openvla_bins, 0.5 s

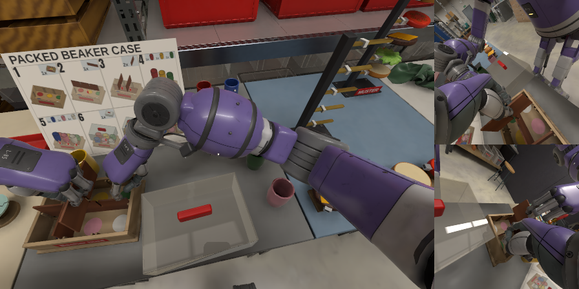R -187 78 443, -12 40 91, -77 54 -34, 0, tips 33 78 95, 30 105 123, 5 40 64, -10 38 59. L -274 99 350, -11 57 81, -99 -1 -12, 0, tips 16 -40 125, 24 -54 125, 5 -53 124, -10 -43 56. Base. Head -10 54. Camera 499, 0 -59 -81

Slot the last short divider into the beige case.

128 133 135 128 128 128 0 128 128 128 127 132 127 128 128 128 128 128 128 128 133 135 128 128 128 0 127 128 128 128 128 128 128 128 128 128 128 128 128 128 128 128 128
